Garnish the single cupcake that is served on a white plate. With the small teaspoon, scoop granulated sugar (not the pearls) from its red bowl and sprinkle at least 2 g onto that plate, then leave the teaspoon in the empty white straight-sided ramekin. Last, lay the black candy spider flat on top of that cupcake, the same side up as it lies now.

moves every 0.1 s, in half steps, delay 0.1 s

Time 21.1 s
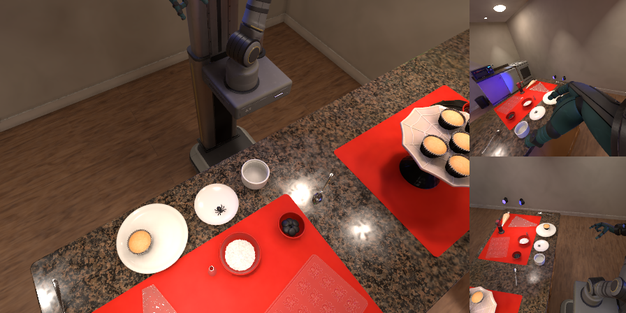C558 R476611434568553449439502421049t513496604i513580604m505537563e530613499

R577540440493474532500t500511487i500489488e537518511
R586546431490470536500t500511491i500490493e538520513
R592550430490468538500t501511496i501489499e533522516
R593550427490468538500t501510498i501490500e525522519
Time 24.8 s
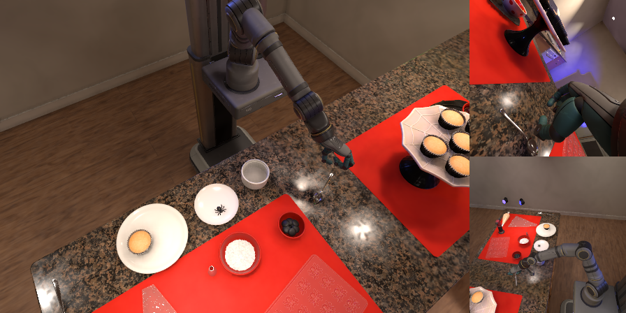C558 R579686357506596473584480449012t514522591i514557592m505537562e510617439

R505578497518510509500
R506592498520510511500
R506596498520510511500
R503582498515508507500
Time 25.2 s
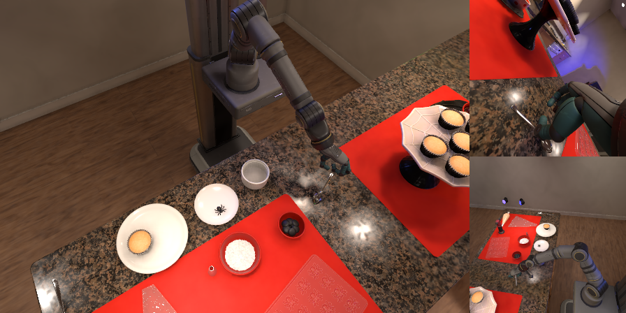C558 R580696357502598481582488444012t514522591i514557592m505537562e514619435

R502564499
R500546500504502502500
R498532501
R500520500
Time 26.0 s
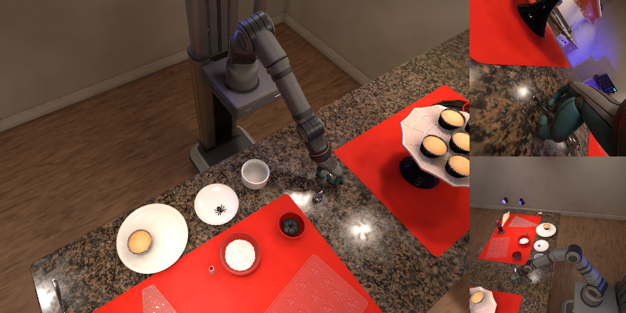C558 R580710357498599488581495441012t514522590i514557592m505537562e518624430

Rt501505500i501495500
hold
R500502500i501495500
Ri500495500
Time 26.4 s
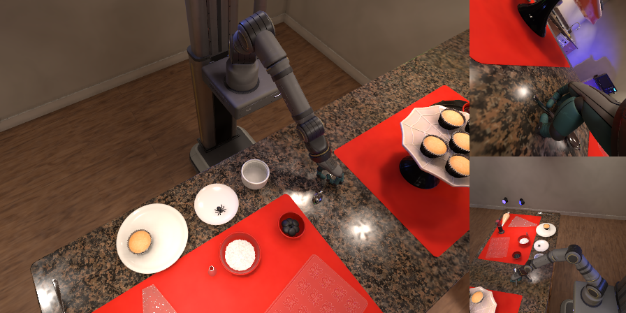C558 R580710357498599488581495441006t514526590i515552592m505537562e518624430

Rt500502500i500495500
Rt500502500i500495500
Rt500502500i500495500
Rt500503500i500495500
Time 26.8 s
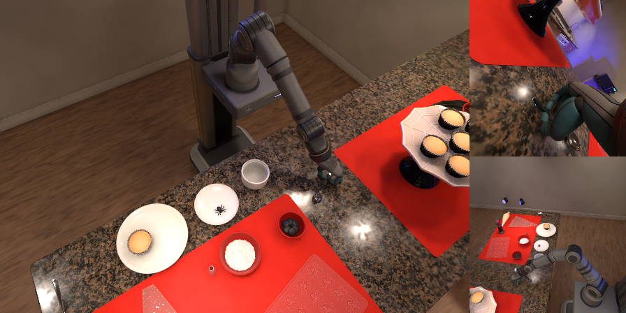C558 R580710357498599488581494441001t515528590i515547591m505537562e518624430

Rt500499500i500499500
Rt501503498i501497498m500500499
Rm500500498
Rt501505498i501496498
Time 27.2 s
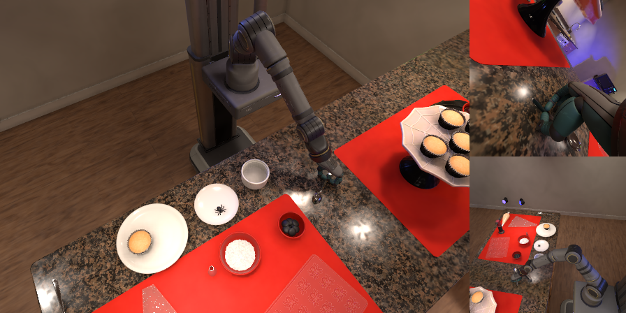C558 R580710357498599488581494441000t515528590i516545591m506537562e518624430

Rt500504499
Rm500500499
hold
hold
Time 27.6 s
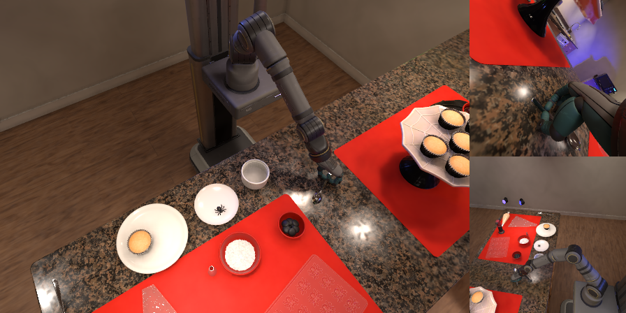C558 R580710357498599488581494441000t515529590i516545591m506537560e518624430

R500496500
R498488501
R496474498
R495458496496500498500
R490442492492500496500
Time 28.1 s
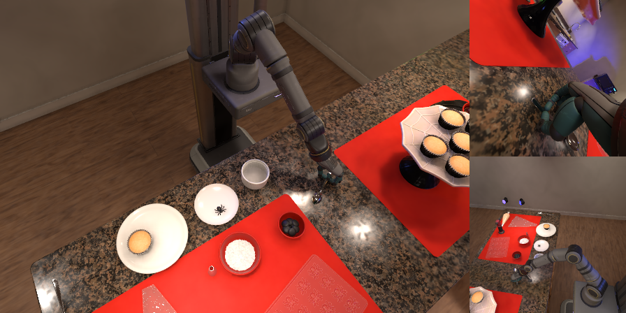C558 R580709357498599488581495441000t515529590i516545591m506537560e518623430

R487432492491500494500
R486440490492500496500
R490452492493500497500
R495470496496500498500
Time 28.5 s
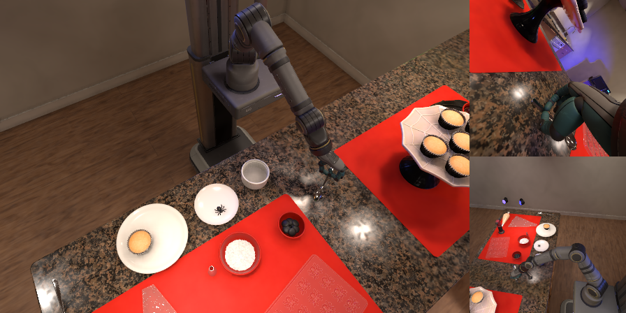C558 R578700356500599484580490441000t515529590i516545591m506537560e515620434

hold
hold
R499498498
hold
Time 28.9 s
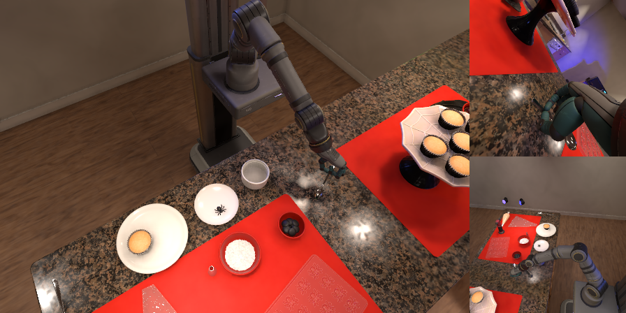C558 R578696356501598482580489442000t515529590i516545591m506537560e514619435

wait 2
R494490495498504494500
R487478487497508488500t501504499
R476456475493514478500
R466440468491520470500m500500499
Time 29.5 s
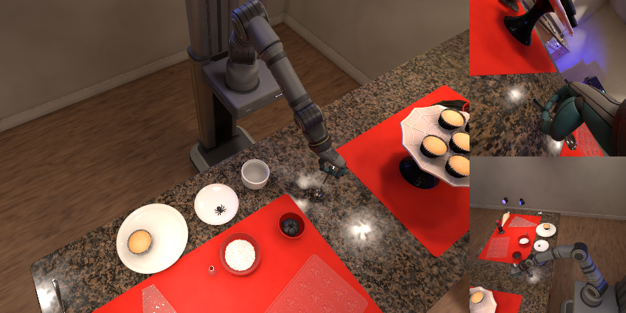C558 R577695355503598481579486440000t515529590i516545591m506537560e513619436

R457430459490524464500
R450426452490526461500t501504498
R440428441492526460500t501505497i500495498m500500499
R431432431495526457500t501506497
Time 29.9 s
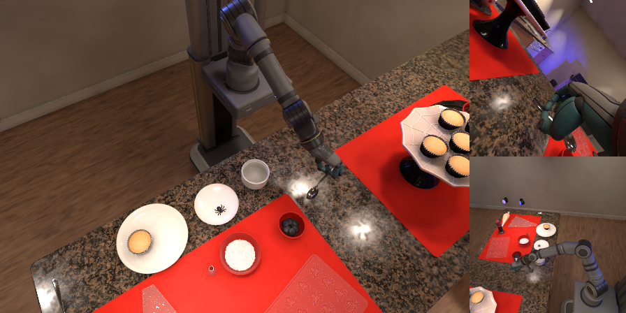C558 R572685349517595475568470433000t515530591i516545591m506537559e504618437

R420440419499526457500m500500498
R410448407503526459500i501494497
R404458399509526460500t501504498i501497499
R403466397515524461500t500504498
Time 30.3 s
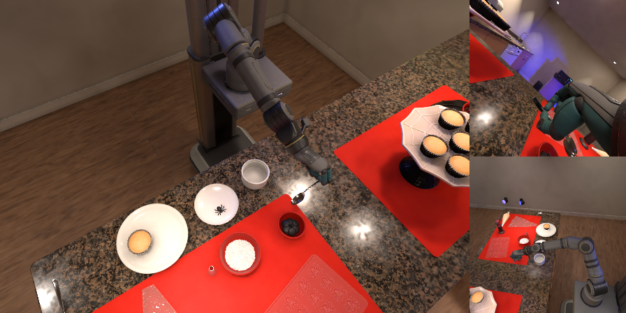C558 R561675337534589471550456425000t515529591i516544592m506537557e493623435

R404476399520524462500
R405482400524522464500i500497498m500500501
R409490402528522466500
R415498408531520467500
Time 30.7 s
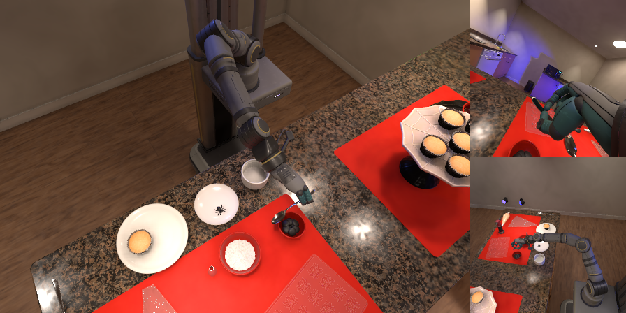C558 R546670321549583474530456415000t515529591i516544592m506537557e489632428

R426516420532520469500
R438534434531518471500
R456544453527516476500
R472544470522512483500
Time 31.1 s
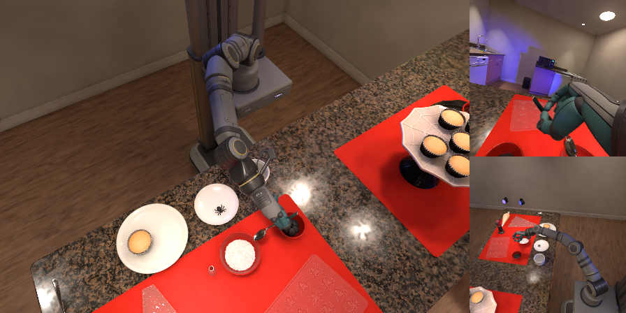C558 R534671308561577482514468406000t515529591i516544592m506537558e494643418

R486530483512508489500
hold
R498506497
R500500500500502500500
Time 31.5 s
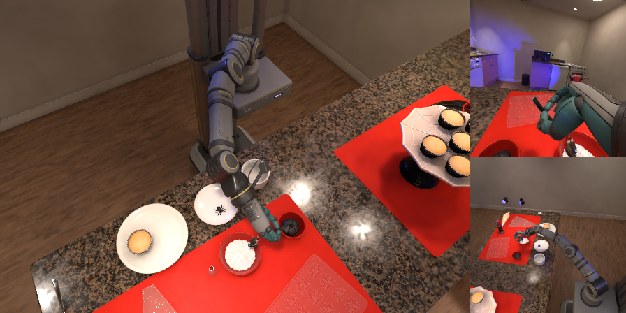C558 R531677305566574486507476403000t515529591i516544592m506537558e497652414

R500500500
hold
hold
R500506493502504499500
R500512486502510496500
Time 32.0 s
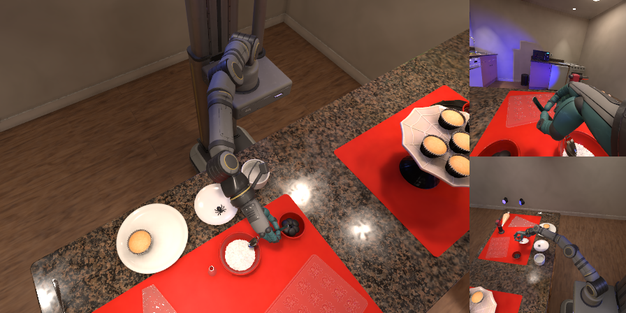C558 R531677305566574486506476403000t515529591i516544592m506537558e497651414

R499526474505520494500
R499536467508526490500
R499544467508526494500
R498546472506520501500
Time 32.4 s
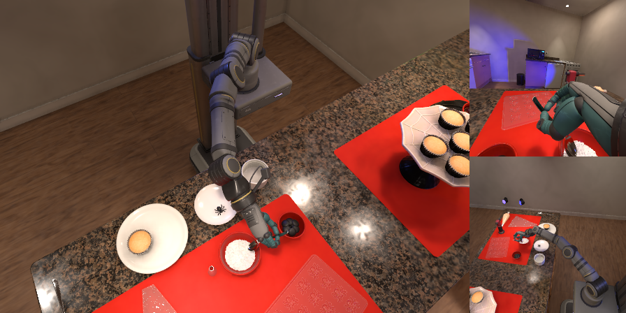C558 R530680301567572482497479402000t515529591i516544592m506537558e499654413

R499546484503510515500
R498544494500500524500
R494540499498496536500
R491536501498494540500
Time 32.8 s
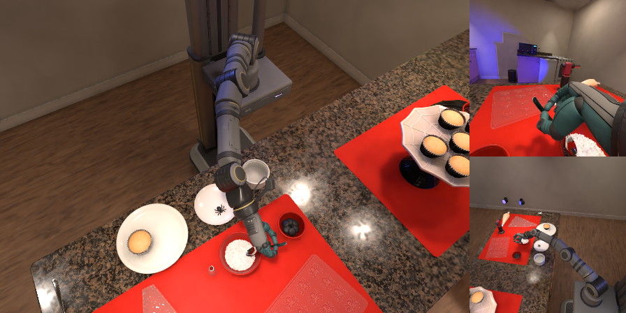C558 R530688298562576479491481402000t515529591i516544592m506537558e502658411

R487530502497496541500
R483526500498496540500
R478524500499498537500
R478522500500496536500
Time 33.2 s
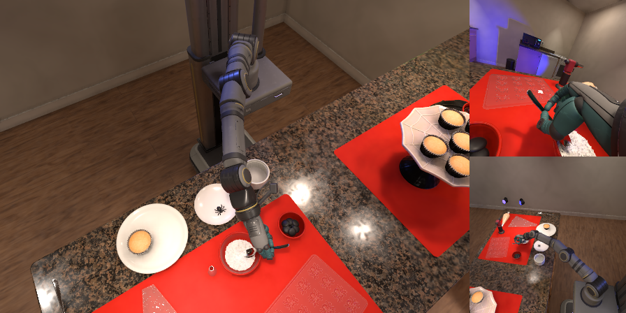C558 R528693298548586479497478402000t515530591i516544592m506537558e504657411

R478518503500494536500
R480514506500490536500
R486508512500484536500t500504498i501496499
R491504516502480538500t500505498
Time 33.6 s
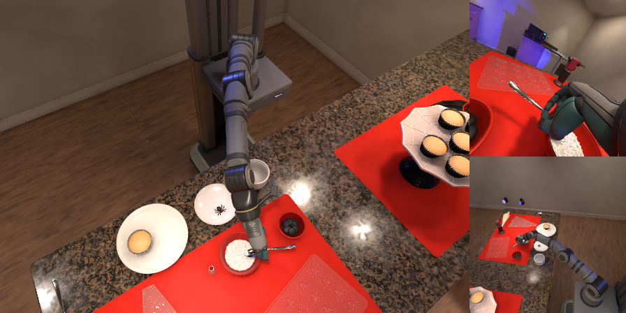C558 R524697298528594481505478403000t515531590i516544591m506537558e506658411

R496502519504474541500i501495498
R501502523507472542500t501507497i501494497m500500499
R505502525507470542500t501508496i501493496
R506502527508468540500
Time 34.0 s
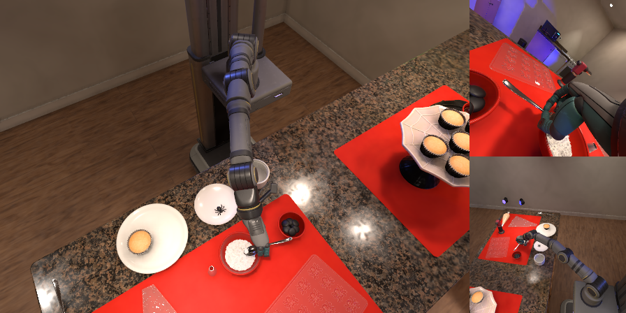C558 R522698301510598484521483404000t514531590i517543592m506537558e508656411

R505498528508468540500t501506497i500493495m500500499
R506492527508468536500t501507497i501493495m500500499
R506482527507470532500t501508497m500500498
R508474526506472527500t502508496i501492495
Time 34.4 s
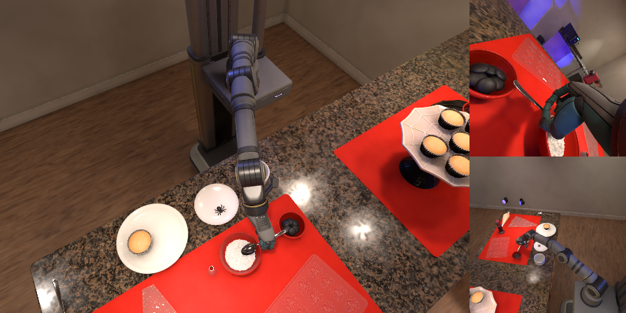C558 R522698305491599488540493409000t514533589i517541591m506537556e510654412

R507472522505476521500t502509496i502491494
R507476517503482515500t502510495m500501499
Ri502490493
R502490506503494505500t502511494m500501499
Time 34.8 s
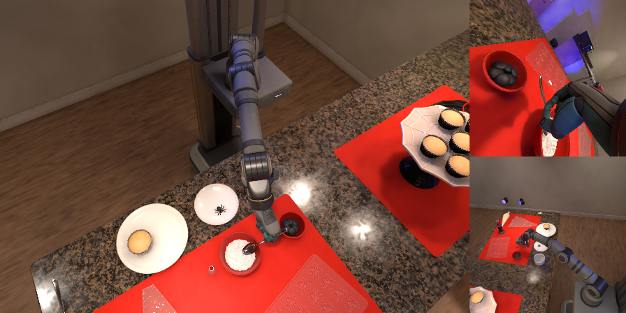C558 R523694309480597489553501415000t514534590i516541591m506537555e511650413

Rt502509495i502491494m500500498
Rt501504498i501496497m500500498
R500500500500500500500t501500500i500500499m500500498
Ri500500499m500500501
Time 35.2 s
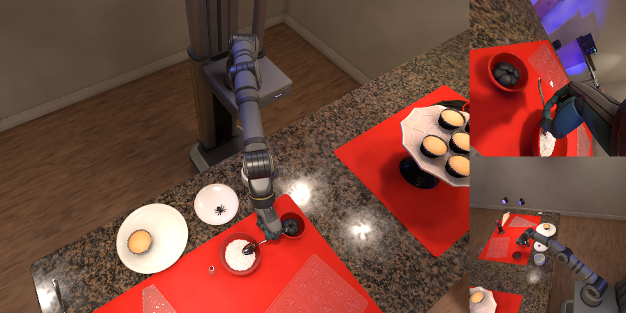C558 R523693309478597490555504417000t514534590i517541591m506538553e511651413

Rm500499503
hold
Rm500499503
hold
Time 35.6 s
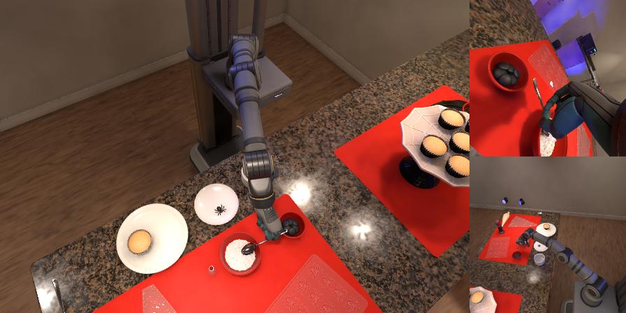C558 R523693309478597489555503416000t514533590i516543591m506537555e511651413

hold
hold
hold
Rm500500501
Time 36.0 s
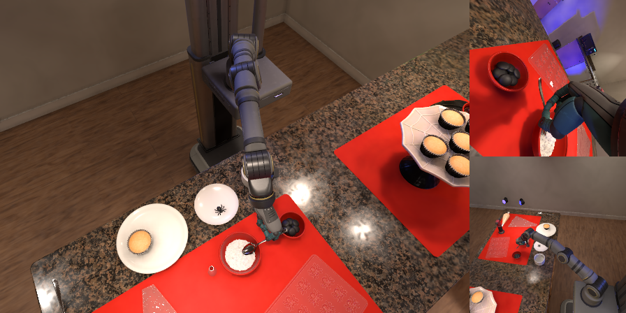C558 R523693309478597489555503416000t514533590i516543591m506536556e511651413

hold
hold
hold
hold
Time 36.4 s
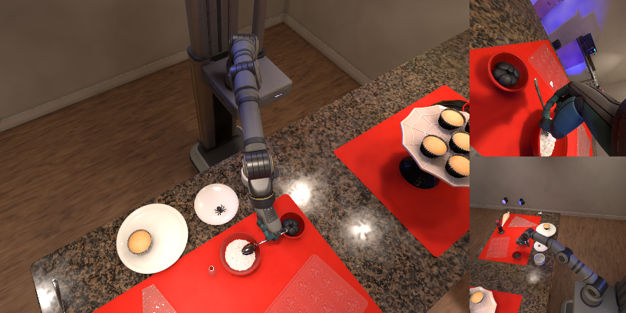C558 R523693309478597489555503416000t514533590i516543591m506536557e511651413

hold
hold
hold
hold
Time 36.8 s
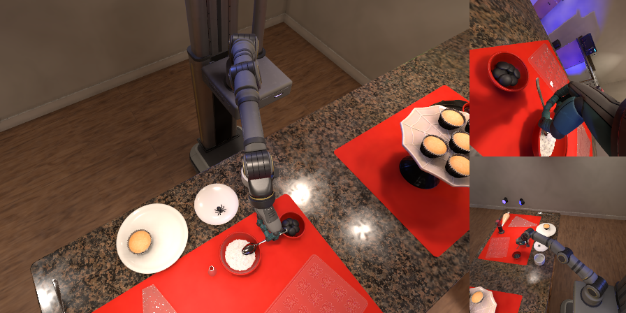C558 R523693309478597489555503416000t514533590i516543591m506536557e511651413

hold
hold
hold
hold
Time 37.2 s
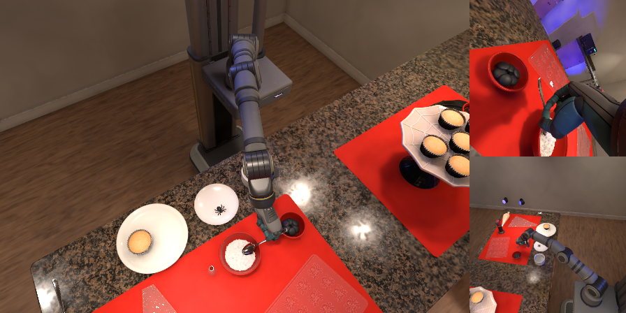C558 R523693309478597489555503416000t514533590i516543591m506536557e511651413

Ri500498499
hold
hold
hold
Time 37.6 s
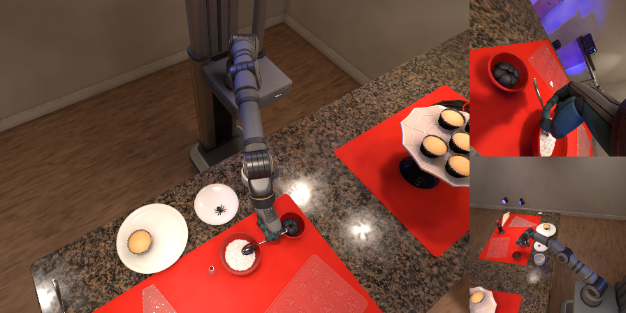C558 R523693309478597489555503416000t514533590i516543591m506536557e511651413

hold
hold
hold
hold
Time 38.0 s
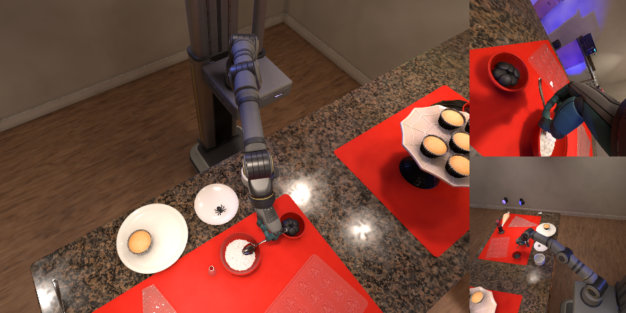C558 R523693309478597489555503416000t514533590i516543591m506536557e511651413

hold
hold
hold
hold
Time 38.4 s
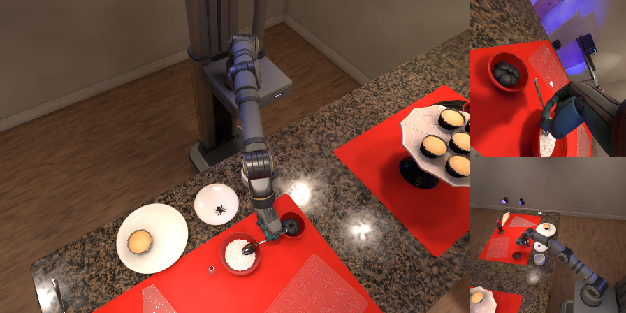C558 R523693309478597489555503416000t514533590i516543591m506536557e511651413

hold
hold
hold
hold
